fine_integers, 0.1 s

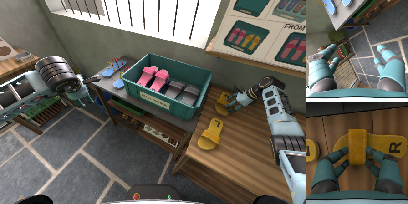R 565 -457 42, 22 30 -93, 81 -58 0, 32, tips 18 -23 130, 19 25 131, -19 25 131, -19 -25 131. L 481 305 236, 50 30 -81, -70 -41 -59, 90, tips 19 53 131, 19 -53 131, -19 -52 131, -19 53 131. Base. Head 0 50. Camera 131 0 595, 64 0 -77, 0 -100 0
56466,-45708,4185,-26029,-13442,-5009,3197,1825,-2314,13019,1857,2503,13053,-1857,2490,13072,-1857,-2506,13062,48095,30491,23553,-22257,12773,-4055,8964,1854,5320,13126,1857,-5264,13133,-1857,-5243,13110,-1857,5270,13102,0,0,0,12,8742

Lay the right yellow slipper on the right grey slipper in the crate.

55136,-44540,5611,-25994,-13218,-5879,1697,1829,-1510,12788,1857,1151,12671,-1857,1013,12682,-1857,-1135,12656,48057,30498,23568,-22259,12770,-4066,8995,1854,5328,13085,1857,-5229,13108,-1857,-5273,13106,-1857,5303,13097,3,6,-1,24,8736
